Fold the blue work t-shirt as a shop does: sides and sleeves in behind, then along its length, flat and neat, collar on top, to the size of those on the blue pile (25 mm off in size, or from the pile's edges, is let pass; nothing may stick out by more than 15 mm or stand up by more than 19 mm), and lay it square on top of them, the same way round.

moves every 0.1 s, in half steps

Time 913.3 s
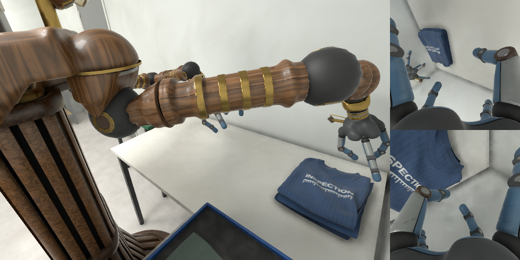C528 R656627406537592491584462460040t500470678i646500658m500529679r354500657e557528344 L528600454553580472417556501119t500569679i646500658m500431679r354500658e426568551

R526540496492510486500
R526540496493510488500
R523538497494508490500e507542549
R520538496494508492500e503536549
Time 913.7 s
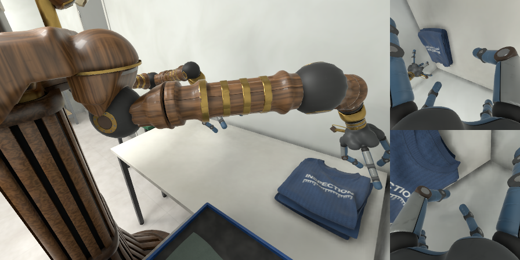C528 R662635405543589484578455457040t500470678i646500658m500529679r354500657e558536352 L528600454553580472417556501119t500569679i646500658m500431679r354500658e426568551

R519534499494506492500e501542543
R514534498495504493500e501544539
R512532497498504494500 L497498499
R508528499498502496500
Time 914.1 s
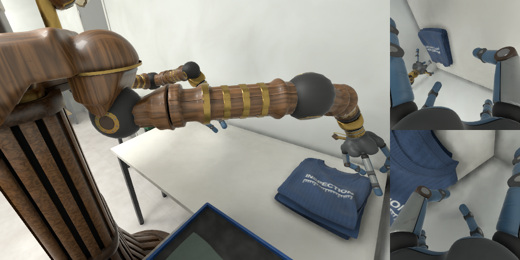C528 R667644404546586479573449455040t500470678i646500658m500529679r354500657e558542359 L528600454553580472417556501119t500569679i646500658m500431679r354500658e426568551

R504528500
R504524498
R500524500
R498518501
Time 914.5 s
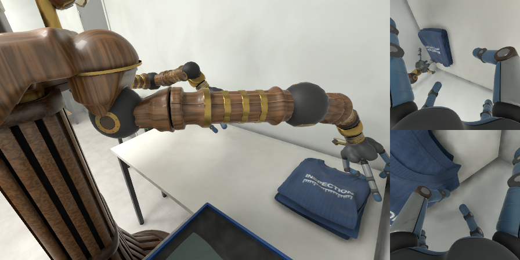C528 R669651404547586478573449455040t500470678i646500658m500529679r354500657e558548362 L528600453553580472417556501119t500569679i646500658m500431679r354500658e426569551

R496510502
hold
hold
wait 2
R496502500
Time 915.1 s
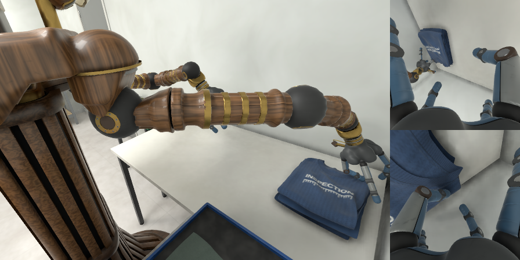C528 R669653404547586478573449455040t500470678i646500658m500529679r354500657e558550362 L528600453553580472417556501119t500569679i646500658m500431679r354500658e426569551

R496510500
R496512502
R498508501
hold
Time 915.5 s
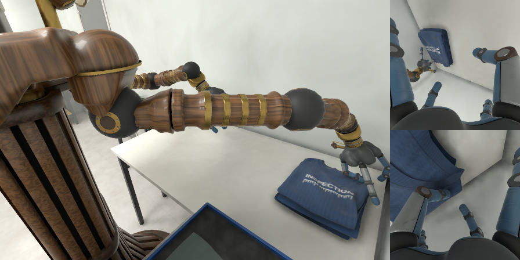C528 R669655404547586478573449455039t500470678i646500658m500529679r354500657e558552363 L528600454553580472417556501119t500569679i646500658m500431679r354500658e426569551

R496498500t500500501
hold
R499498503
R500498504
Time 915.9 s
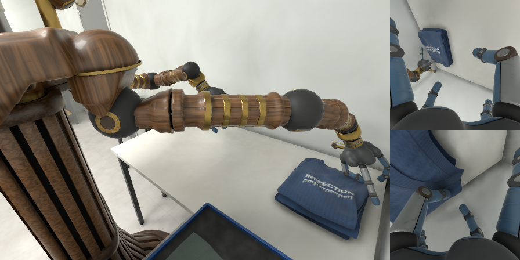C528 R669656405547586478573449455039t500471679i646500658m500529679r354500657e558552364 L528600453553580472417556501119t500569679i646500658m500431679r354500658e426569551

R500498504
R502496504
R500496506t500499500
R500496504t500498500
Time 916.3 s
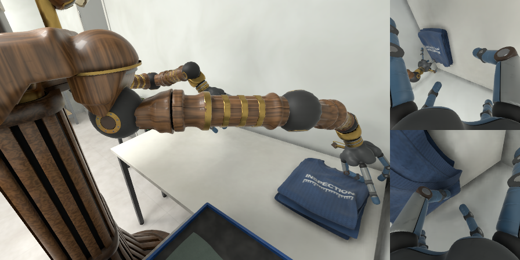C528 R670656405547586478573449455039t500471679i646500658m500529679r354500657e558553365 L528600453553580472417556501119t500569679i646500658m500431679r354500658e426569551

R499496503
hold
R496498502
hold
Rt500499501
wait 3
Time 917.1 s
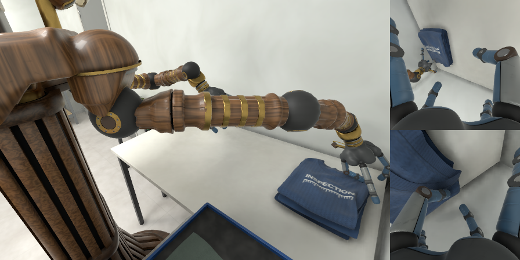C528 R671656406547586478573449455040t500470679i646500658m500529679r354500657e558554366 L528600453553580472417556501119t500569679i646500658m500431679r354500658e426569551

R497500499
hold
hold
R498498501
R499498503
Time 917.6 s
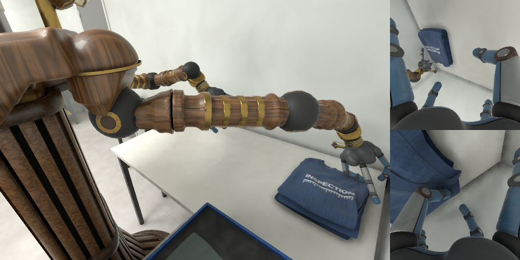C528 R671656406547586478573449455039t500470679i646500658m500529679r354500657e557554366 L528600454553580472417556501119t500569679i646500658m500431679r354500658e426569551

R499498503
R502498504
R502498504
R500498504
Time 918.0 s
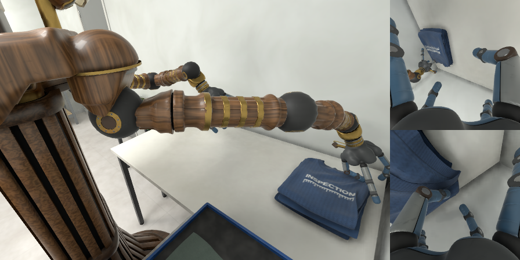C528 R671656406546586478573449455039t500470679i646500658m500529679r354500657e557556368 L528600453553580472417556501119t500569679i646500658m500431679r354500658e426569551

R500498504
R500498504
hold
hold
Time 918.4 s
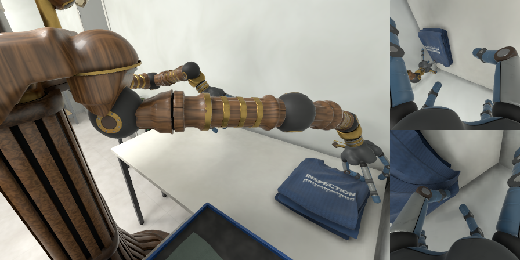C528 R672656407546586478573449455039t500471679i646500658m500529679r354500657e557556369 L528600453553580472417556501119t500569679i646500658m500431679r354500658e426569551

hold
R496484500
R496472500e500486506
R493466499e501478502
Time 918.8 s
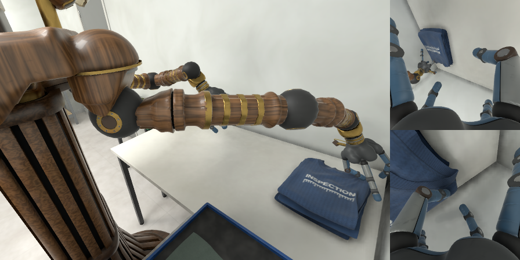C528 R672654407547586478573449455040t500469679i646500658m500529679r354500657e557554368 L528600454553580472417556501119t500569679i646500658m500431679r354500658e426569551

R490464498
R488466496t500501499
R484472494
R478476488500502500500
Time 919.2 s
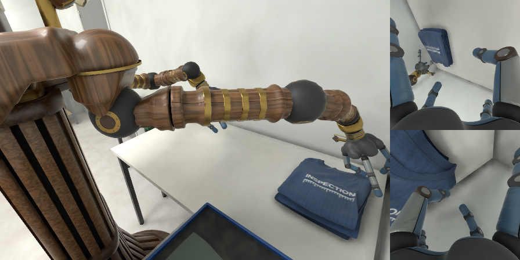C528 R670647406547586478573448455040t500470679i646500658m500529679r354500657e558547364 L528600454553580472417556501119t500569679i646500658m500431679r354500658e426569551

R471480482
R461478475497502499500
R453480470497502499500
R449482465497502499500
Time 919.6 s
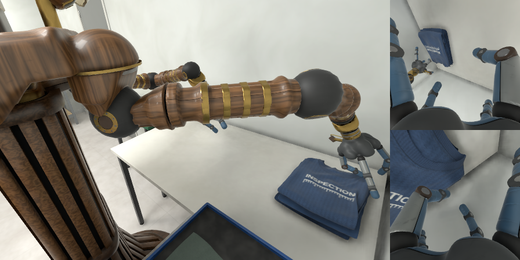C528 R661643400548585476572447455039t500470678i646500658m500529679r354500657e558539353 L528600453553580472417556501119t500569679i646500658m500431679r354500658e426569551

R444484460497504499500e494482444
R443488461e494486448 Le502496499
R443490461498504501500e491478454
R445492462498504501500
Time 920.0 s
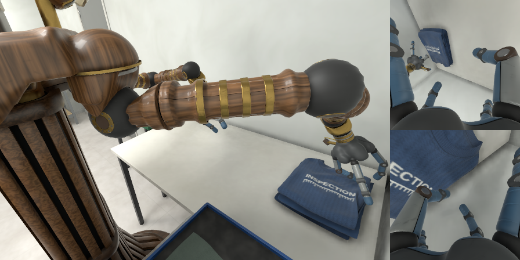C528 R649641392548584474570445454039t500470678i646500658m500529679r354500657e556532340 L528600453553580472417556501119t500569679i646500658m500431679r354500658e426568551

R446496464
R447498466496502502500
R448502463496502500500e493484477
R449502465e493484477
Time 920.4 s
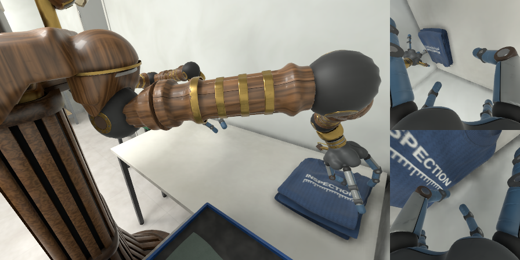C528 R638641384549583472569444454039t500470678i646500658m500529679r354500657e554527331 L528600454553580472417556501119t500569679i646500658m500431679r354500658e426568551

R451502466498504501500e492490475
R456504468e493496479
R462506472e495500483
R469506478e497502488
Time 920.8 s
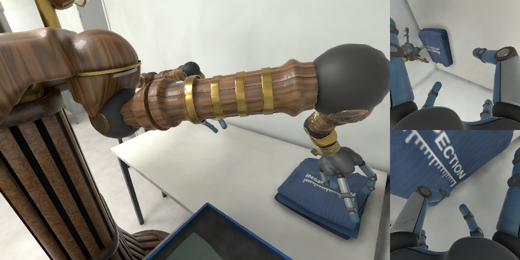C528 R629643377548583471569444454039t500470678i646500658m500529679r354500657e551524324 L528600453553580472417556501119t500569679i646500658m500431679r354500658e426568551

R475510482
R483516485
R485524489
R487526490
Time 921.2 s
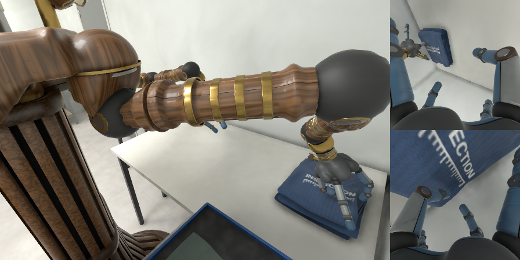C528 R626647375547583471569444453039t500470678i646500658m500529679r354500657e551526321 L528600454553580472417556501119t500569679i646500658m500431679r354500658e426568551

R491522493
R494512496
hold
hold
hold
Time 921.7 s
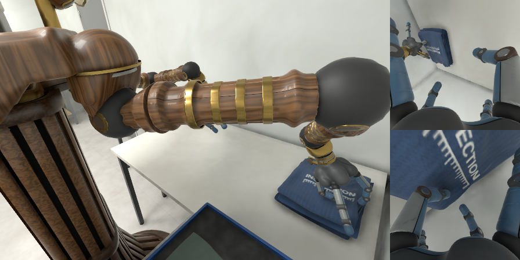C528 R625650374548583471569444453039t500470678i646500658m500529679r354500657e551528321 L528600454553580472417556501119t500569679i646500658m500431679r354500658e426568551

R498498501
hold
R498498501
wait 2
R500502500
R501506497e503522501
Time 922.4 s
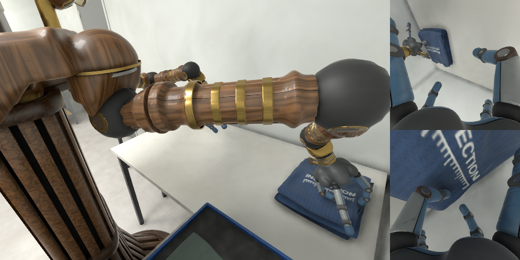C528 R626650374547583471569444453039t500470678i646500658m500529679r354500657e551529321 L528600454553580472417556501119t500569679i646500658m500431679r354500658e426568551

R501508497e502534495
R500508496e501534493
R502506495e501522497
R505502491e501512502
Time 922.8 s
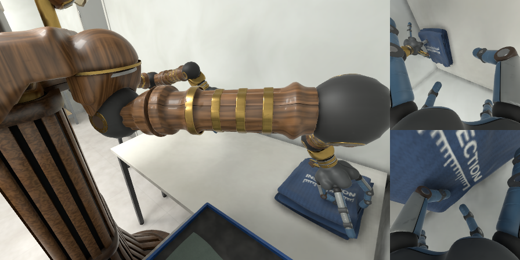C528 R627653372547583471569444453039t500470678i646500658m500529679r354500657e551534319 L528600453553580472417556501119t500569679i646500658m500431679r354500658e426568551

R507500491e502508504
R511498489e504512505
R512498488
R510500487
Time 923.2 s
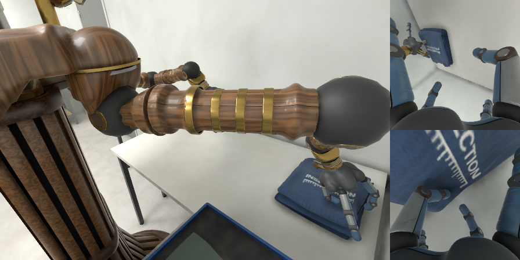C528 R630653370547583471569445453039t500470678i646500658m500529679r354500657e550534318 L528600453553580472417556501119t500569679i646500658m500431679r354500658e426567551

R510500487
R511496489
R507498491
R506498493
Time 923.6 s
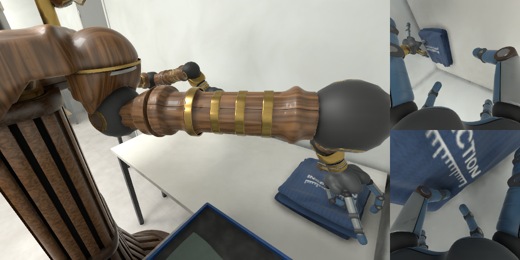C528 R632653368547583471569445453040t500470679i646500658m500529679r354500657e550535317 L528600454553580472417556501119t500569679i646500658m500431679r354500658e426568551

R506498493
R504498494t500500501
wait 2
R498496501
hold
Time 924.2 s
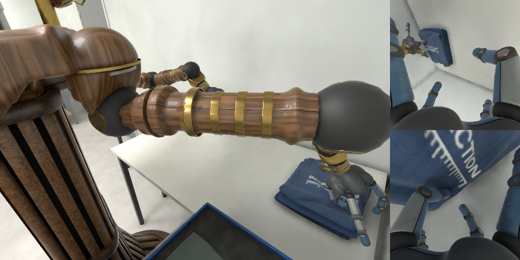C528 R633653367547583471569444453040t500470680i646500658m500529679r354500657e550536316 L528600454553580472417556501119t500569679i646500658m500431679r354500658e426568551

hold
Rt500501499
hold
R496498502
R493498503
R492498506
R493496505
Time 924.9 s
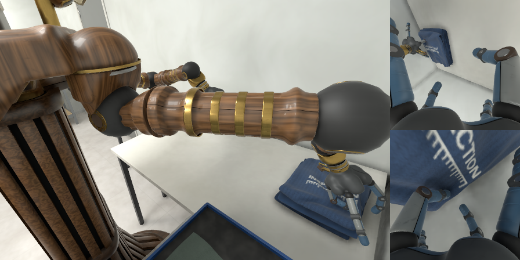C528 R633654367547583471569444453039t500471679i646500658m500529679r354500657e550536316 L528600453553580472417556501119t500569679i646500658m500431679r354500658e426568551

R493496503
R493496503t500499500
R493498503
hold
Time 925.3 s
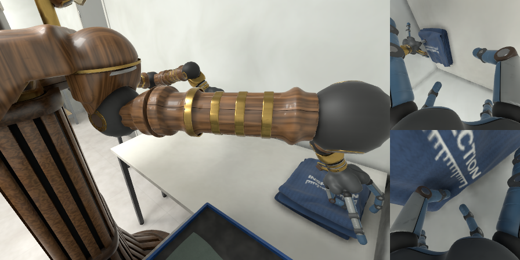C528 R632653368548583471569444453039t500471679i646500658m500529679r354500657e550536316 L528600453553580472417556501119t500569679i646500658m500431679r354500658e426568551

R494498502
hold
hold
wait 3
R497496499
